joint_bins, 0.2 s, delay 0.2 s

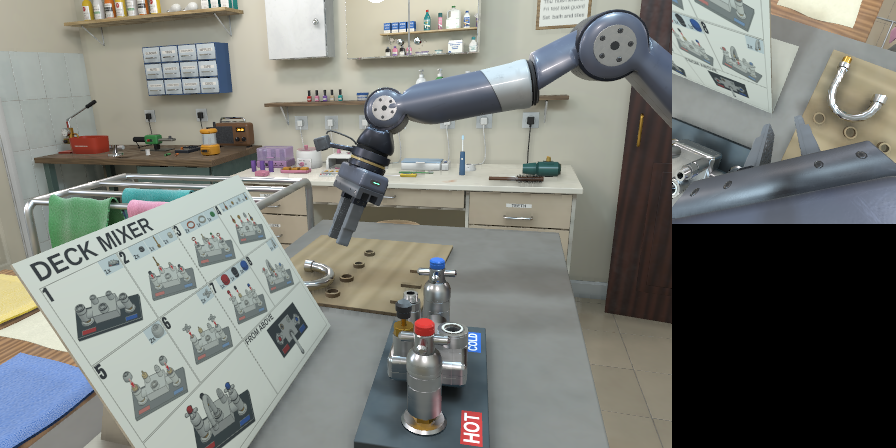R joints -10 58 41 14 59 -35, 745 167 152, 32 27 -91, 64 -77 0, 32. Torso joints 529. Base. Camera 446 941 416, 35 -89 -28, -93 -35 -4

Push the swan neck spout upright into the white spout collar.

127 149 111 89 94 199 75 128 128 128 128
